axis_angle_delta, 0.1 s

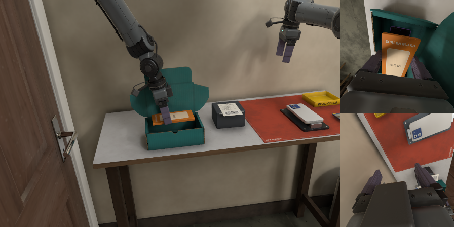R 513 -94 241, 4 12 -99, -100 -4 -5, 94. L 199 396 106, 4 -18 -98, 98 22 0, 78. Base. Camera -739 235 565, 89 14 -43, 12 -99 -7

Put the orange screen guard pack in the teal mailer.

right position: 0.0 0.0 0.0
left position: 0.0 0.0 -1.1; rotation: 0.19 0.09 -0.98 0.1; gripper: 7.6
base: 0.0 0.0 0.0
